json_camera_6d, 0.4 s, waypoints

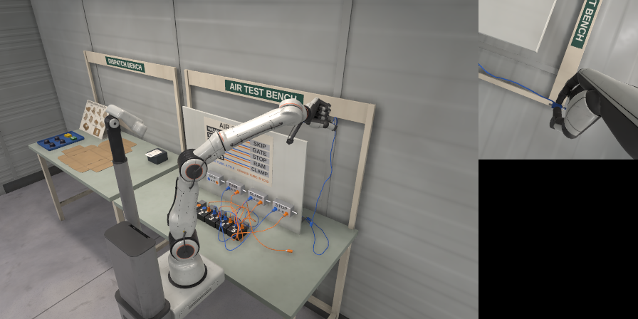R 409 -146 1414, 93 28 24, -9 -46 89, 0, tips 25 51 155, 27 79 157, 9 64 89, -14 62 79, -32 60 72. Base. Camera 2063, -2 -89 -46
{"arm": {"position": [0.409, -0.146, 1.414], "rotation": [-0.352, 0.846, 0.400, -0.089, -0.456, 0.885], "gripper": 0.000, "thumb": [0.025, 0.051, 0.155], "index": [0.027, 0.079, 0.157], "middle": [0.009, 0.064, 0.089], "ring": [-0.014, 0.062, 0.079], "little": [-0.032, 0.060, 0.072]}, "base": [0.000, 0.000, 0.000]}

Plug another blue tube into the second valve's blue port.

{"arm": {"position": [0.409, -0.146, 1.414], "rotation": [-0.352, 0.846, 0.401, -0.089, -0.456, 0.885], "gripper": 0.000, "thumb": [0.026, 0.061, 0.151], "index": [0.028, 0.070, 0.152], "middle": [0.009, 0.064, 0.089], "ring": [-0.014, 0.062, 0.079], "little": [-0.031, 0.060, 0.072]}, "base": [0.000, 0.000, 0.000]}
